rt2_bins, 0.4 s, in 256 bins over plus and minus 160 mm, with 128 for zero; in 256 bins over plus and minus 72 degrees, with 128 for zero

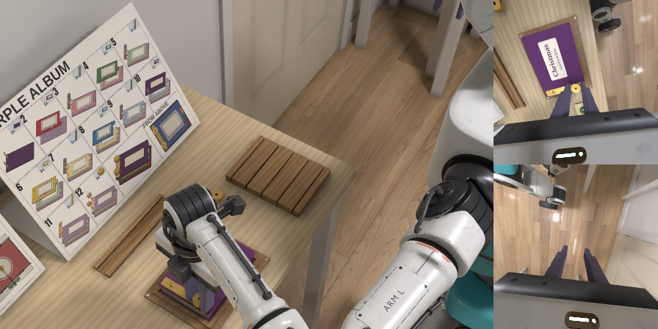R 320 -360 989, 0 0 -100, 100 5 0, 42. L 358 465 873, 0 0 -100, -100 7 0, 24. Base. Camera -36 867 1915, 37 -51 -77, -80 -59 0

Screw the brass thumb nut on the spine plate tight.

0 128 128 128 128 128 128 172 128 128 128 128 129 47 228 128 128 128
